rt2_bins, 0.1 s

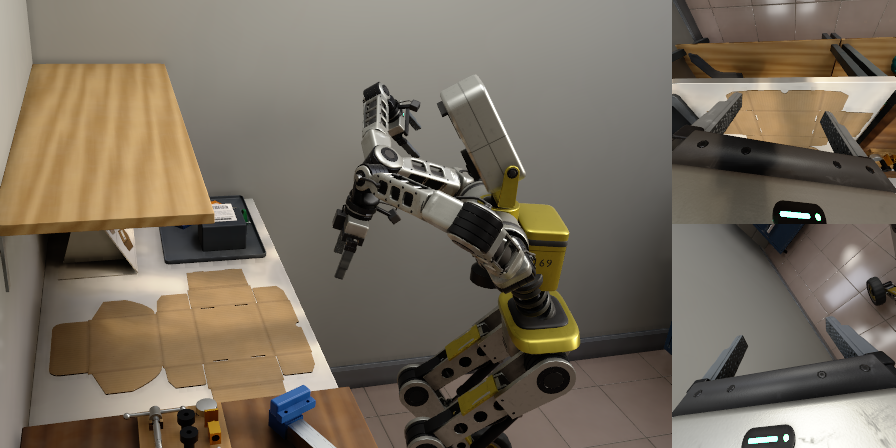R 193 -464 1041, -65 -29 -70, 7 90 -44, 110. L 426 190 971, 26 0 -97, 0 100 0, 110. Base. Camera 507 1712 1779, -4 -90 -43, -100 1 7

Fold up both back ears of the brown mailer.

0 133 127 138 113 150 133 0 128 128 128 128 128 128 0 128 128 128
